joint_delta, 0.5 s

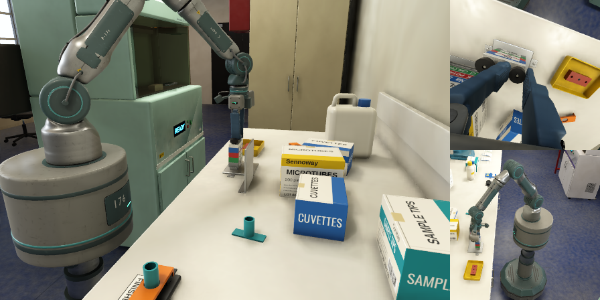R joints -34 32 103 0 45 39, 478 307 117, 0 0 -100, 7 100 0, 28. Torso joints 254. Camera 626 -776 399, -17 94 -30, 98 18 -1

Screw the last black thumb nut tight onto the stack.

R506504493498500771491
